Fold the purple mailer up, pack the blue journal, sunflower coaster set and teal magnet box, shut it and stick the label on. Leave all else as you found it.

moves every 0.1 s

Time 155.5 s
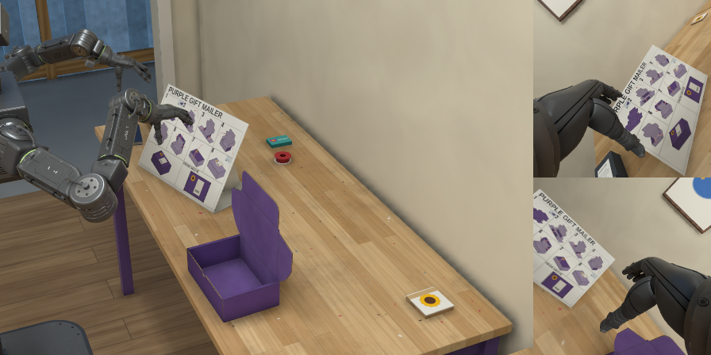C529 R433744748524594523567467566081t512490603i518589604m503589605r489590602l477585587e395742655 L390753847528596502405528491081t512513602i518411604m503408604r489408601l477413586e291743876

L470559560502496509500t500505497i500493496m500495497r500495497l500495497
L470560560502495509500t500499500i500498499m500501500r500501501l499498499
L470559560502495509500t500504498i500490495m500495498r500496498l499494496
L469559560502495509500t500499501i500499499m500502501r500502501l499499499
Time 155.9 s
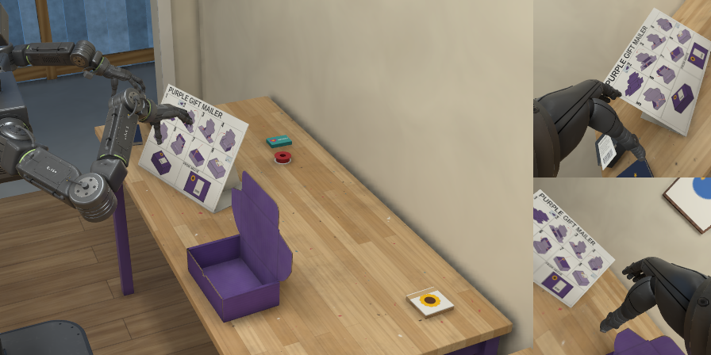C529 R432744748525594523567467566081t512490603i518589604m503589605r489590602l477585587e395742655 L380771866519598504403520487081t512515601i518410604m503406603r489405600l477410584e275739874

L469559560502495509500t500505498i500492495m500496497r500496497l500496497
L469560560502495509500t501500500i500501500m500503501r500503501l500501501
L470560560502495510500t500504497i500491495m500496498r500496498l500496497
L470560560502495510500t500501499i500495497m500499500r501500500l500499499
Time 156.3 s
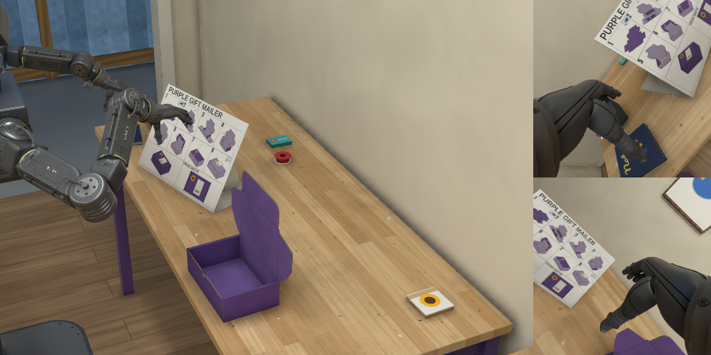C529 R432744748525594523567467566081t512490603i518589604m503589605r489590602l477585587e395742655 L372787882511599506402512483081t513517600i517409603m503405602r489405599l477407582e270736873

L470559560502495509500t500505497i500490494m500493496r500493496l500494495
L471557557502495509500t498508495i500489492m500491494r500492494l499495495
L478541542i500490492m500492494l499494494
L486524524502498504500t498505496i500494494r500495496l499496496
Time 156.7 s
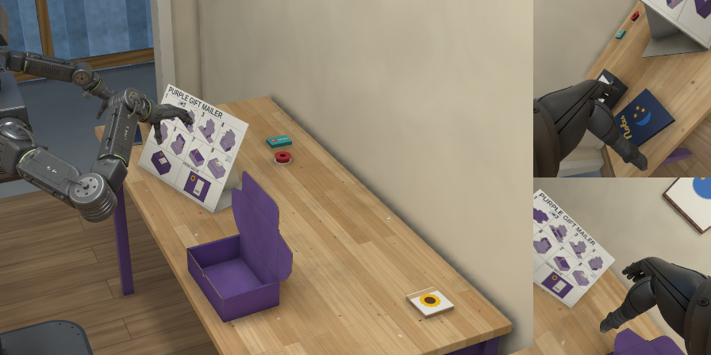C529 R432744748525594522567467566081t512490603i518589604m503589605r489590602l477585587e395742655 L362806900501600507402502478081t512524596i517400599m503397597r489397595l476402578e271740873

Lt501502498i500497496l499497497
L498502502l499497497
hold
hold
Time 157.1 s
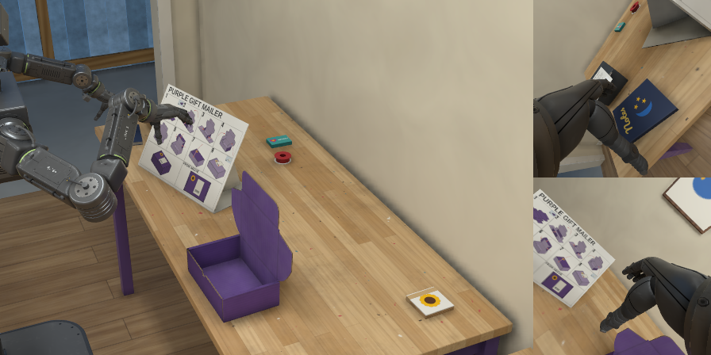C529 R432744748525594522567467566081t512490603i518589604m503589605r489590602l477585587e395742655 L360810904498600508403500477081t512527594i517395594m503394595r489394592l475398574e272741873

L508516504
L515532508
L520542509
L521542507e529532499
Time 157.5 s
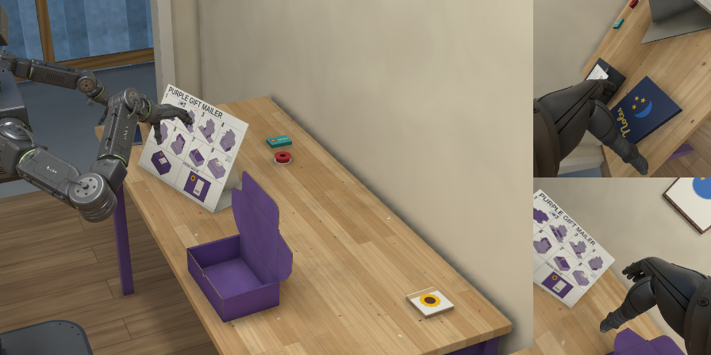C529 R432744748525594522567467566081t512490603i518589604m503589605r489590602l477585587e395742655 L363817906498600508403500477081t512527594i517395594m503394595r489394592l475398574e276747873

L517539504e526527498
L512534502
L506527500
L501519499
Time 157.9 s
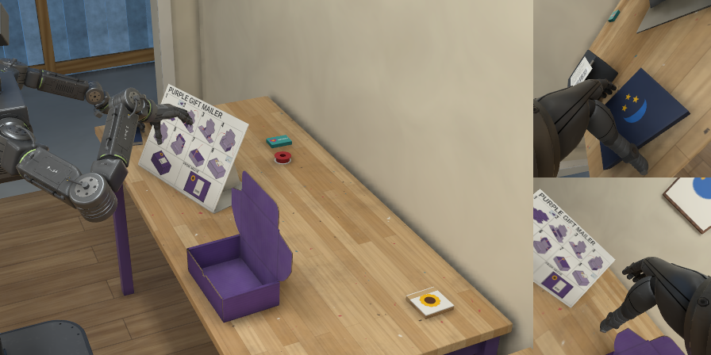C529 R432744748525594522567467566081t512490603i518589604m503589605r489590602l477585587e395742655 L368828908498600508403500477081t512527594i517395594m503394595r489394592l475398574e283754873

L496511498
L492505497
L492501497
hold
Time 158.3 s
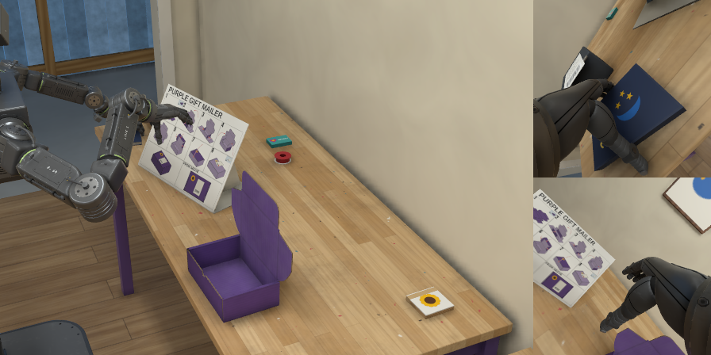C529 R432744748525594522567467566081t512490603i518589604m503589605r489590602l477585587e395742655 L366831907498600508403500477081t512527594i517394593m503393594r489394592l475398574e283755873

hold
Lt501500500i501501501m500502501
hold
Li501502501
Lt500497502i500502501m500504503r500502502l501503503
Lt500495504m500506504r500505504l501505505
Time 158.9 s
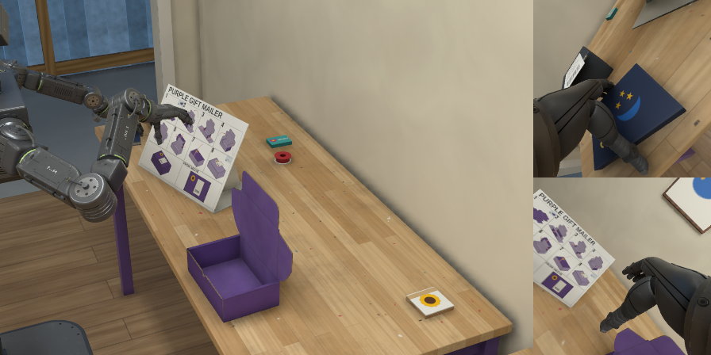C529 R432744748525594522567467566081t512490603i518589604m503589605r489590602l477585587e395742655 L366831907498600508403500477081t513526594i518395594m503393595r489395593l476400576e282754873

Lt500495503
Lm500507504r500506504l500504504
L499501500m500507504r500501500l500505504
Lt500497502i500499500m500507504
Lt500497502m500508504l500504503
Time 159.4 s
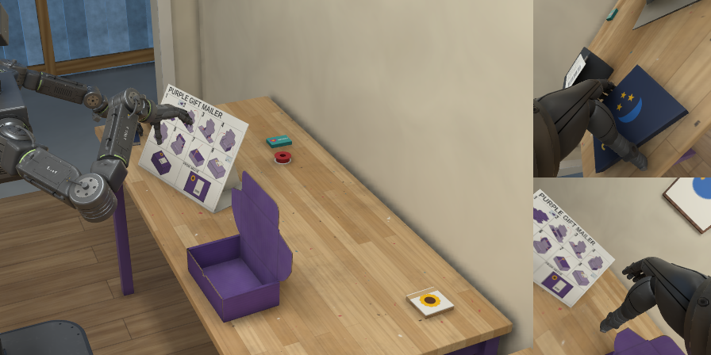C529 R432744748525594523567467566081t512490603i518589604m503589605r489590602l477585587e395742655 L366830907499600509403501477081t512524595i518396594m503395597r489399596l476406581e282754873

Lt500496502m500508504l500505503
Lt500496503r500499500l500505503
Lt500495503m500509504l500504503
Lm500509504
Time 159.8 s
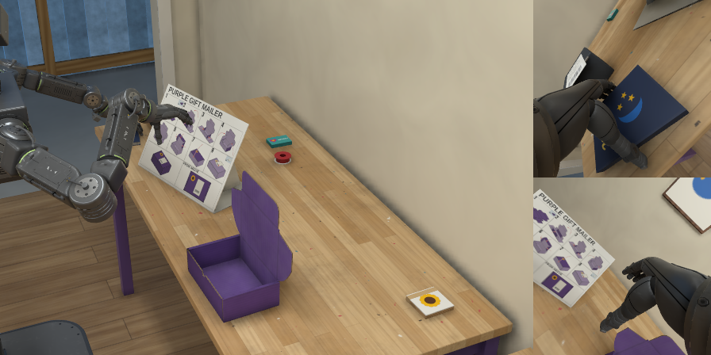C529 R432744748525594523567467566081t512490603i518589604m503589605r489590602l477585587e395742655 L366830907499600509403501477081t512523597i518395594m503396598r489398595l476412585e282754873

Lt500494503m500509504
Lm500509504l500503502
Lm500507503
Lm500505501l500503502
Ll500504502
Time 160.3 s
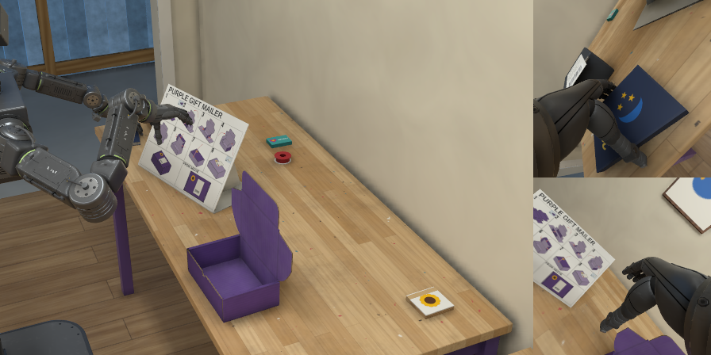C529 R432744748525594523567467566081t512490603i518589604m503589605r489590602l477585587e395742655 L366830907499600509403501477081t512521598i518395594m503396598r489398595l476416588e282754873

hold
Lt501491503i500507503m500507502r500502501l500491494
Lt501481506i499512505m500509503r500503501
Lt501472507i499515506m500512503r500504502
Lm500511504
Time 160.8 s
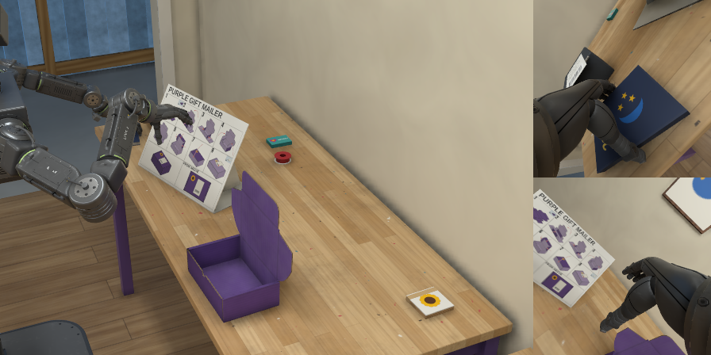C529 R432744748525594523567467566081t512490603i518589604m503589605r489590602l477585587e395742655 L366830907498600509403500477081t512517599i517401597m503399598r489400596l476408582e282754873

hold
L499504500t502477506r500503501
L497499499i500511504r500504502
L495494499i500511505
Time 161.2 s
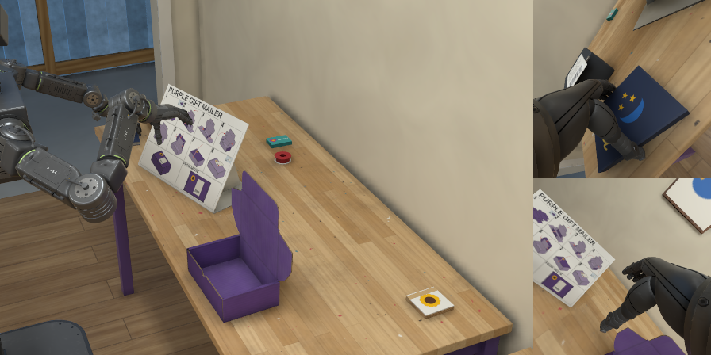C529 R432744748525594523567467566081t512490603i518589604m503589605r489590602l477585587e395742655 L366829907498600509403500477081t512515600i517401597m503401600r489401596l476407582e282754873

L494488499
L493483498
L493479498
L493480497t498478505i500513505r500504502l500501500
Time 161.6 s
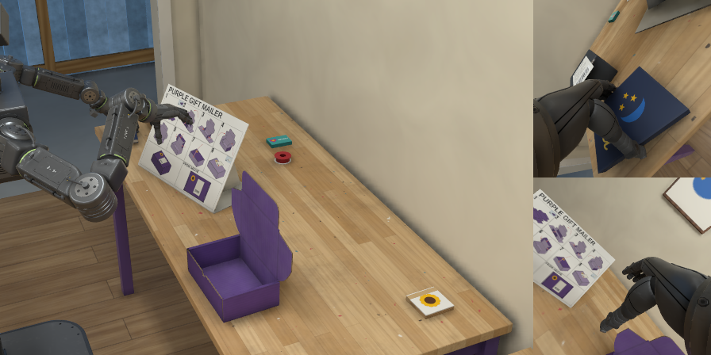C529 R432744749525594522567467566081t512490603i518589604m503589605r489590602l477585587e395742655 L363825907498600509403500477081t514515600i518401597m503402600r489401597l476407582e279751873

L495484498
hold
Lm501506501r501505502
hold
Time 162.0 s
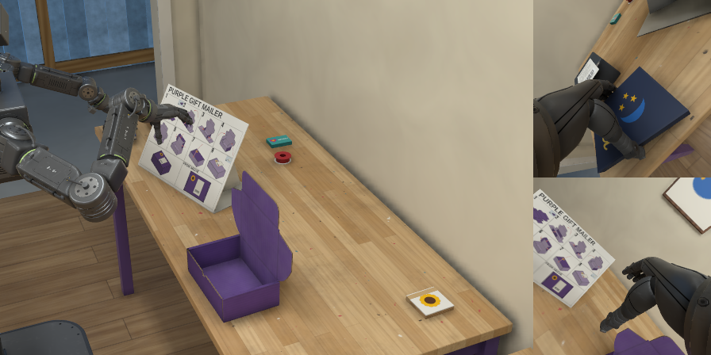C529 R432744749525594522567467566081t512490603i518589604m503589605r489590602l477585587e395742655 L363822906498600508403500477081t512515600i518401598m503402600r490401597l476408582e277748873

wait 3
R499500498
L500498498
hold
R499499498
Lt500479505m500505501r499506502
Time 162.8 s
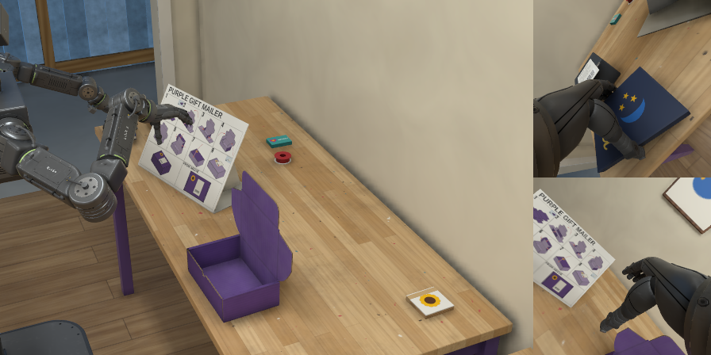C529 R432744748525594522567467566081t512490603i518589604m503589605r489590602l477585587e395742655 L363822906498600508403500477081t512515600i518401598m503402600r490401597l476408582e277748873

hold
hold
L499479499
L499458499
